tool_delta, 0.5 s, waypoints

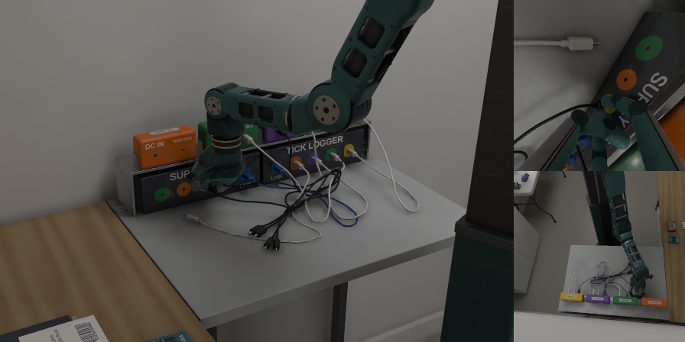R -99 696 1397, -28 79 54, -36 -61 71, 20, tips 0 30 106, 11 6 151, -11 6 152. Base. Camera 1563, 0 43 90, 100 0 0

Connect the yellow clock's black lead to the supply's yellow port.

R500501501499500500485t500500500i495497496m508495494 B500500500
